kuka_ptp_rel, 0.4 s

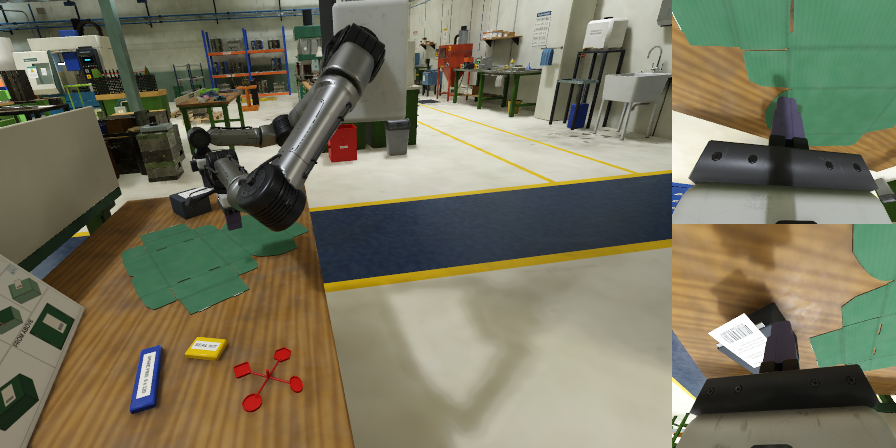R joints 42 17 -38 71 36 -98 0, 599 -193 922, 0 0 -100, -46 89 0, 0. L joints 35 43 -62 116 50 -93 -91, 395 195 921, 0 0 -100, 46 -89 0, 0. Torso joints 471. Base. Camera 77 1098 1332, 3 -90 -43, -100 -1 -6

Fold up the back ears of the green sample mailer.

R: PTP_REL {A1 4.87, A2 -10.04, A3 -4.90, A4 -10.92, A5 -2.02, A6 3.64, A7 -4.83}
L: PTP_REL {A1 -6.63, A2 9.57, A3 2.73, A4 5.54, A5 -0.35, A6 5.16, A7 6.37}
